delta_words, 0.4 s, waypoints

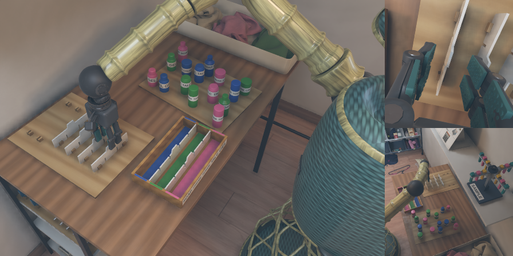R -243 825 704, -1 100 0, -84 0 54, 46. Camera 1726, 2 74 67, 100 -3 0

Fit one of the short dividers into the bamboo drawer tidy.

R left 1 down 18 away 1 tipaway 0 close 31
